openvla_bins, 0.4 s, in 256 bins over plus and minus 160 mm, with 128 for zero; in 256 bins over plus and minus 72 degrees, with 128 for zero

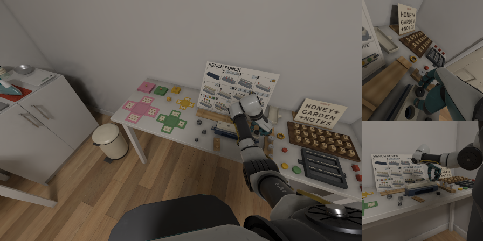R 413 60 771, 0 64 77, 96 22 -18, 35, tips 17 21 125, 24 70 126, 6 72 125, -10 41 63, -22 39 56. Base. Camera 1517, 0 -64 -77

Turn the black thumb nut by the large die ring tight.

129 128 129 128 128 128 90 129 135 128 128 128 128 128 127 128 128 127 131 129 128 129 128 128 128
